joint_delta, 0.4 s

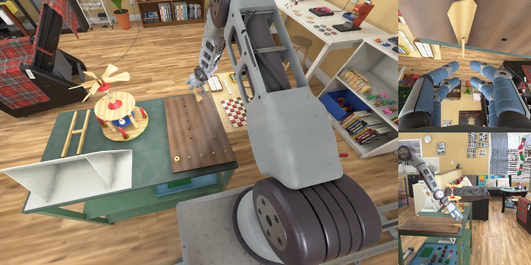R joints 0 61 90 141 11 118, 992 33 90, 61 12 -78, -22 97 -2, 19, tips 18 -18 146, 18 18 146, -18 18 147, -18 -18 147. Torso joints 504. Base. Camera 230 174 703, 55 -13 -82, -22 -98 0

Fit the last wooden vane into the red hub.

R499503496519492498501i500500500m500500500r500500500 B500500500
